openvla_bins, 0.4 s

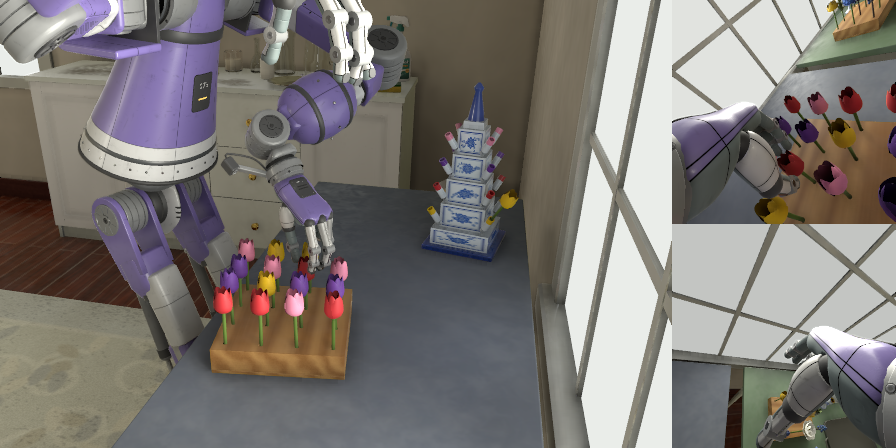R -21 -151 582, -1 92 40, 73 28 -62, 96, tips 15 -12 123, 21 106 124, 4 106 125, -13 107 122. L -51 60 1067, 4 93 36, -66 -24 71, 36, tips 15 -21 124, 24 -72 126, 6 -72 125, -10 -40 66. Base. Camera 622, 1 -92 -40

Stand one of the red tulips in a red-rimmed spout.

128 128 128 128 128 128 255 128 128 128 128 128 128 128 128 128 128 128 128 128 134 131 128 128 128 96 128 128 128 128 128 128 128 128 128 128 128 128 128 128 128
